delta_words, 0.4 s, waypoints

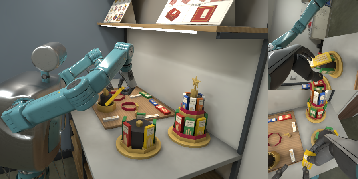R -50 312 921, -47 71 53, 70 66 -27, 11, tips 15 31 124, 21 56 126, 5 58 125. L -113 324 976, 57 81 -15, -1 19 98, 61, tips 15 -9 125, 21 -84 125, 4 -84 125. Base. Camera 568, 1 32 95, 100 -3 0

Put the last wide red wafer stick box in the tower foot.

R right 9 down 23 near 4 tipnear 9 cw 10 tipright 12 close 11t501511496i499492497m500497499 L right 43 down 22 away 48 tipnear 13 ccw 21 tipleft 11 open 1t500500500m500500500 B500500500
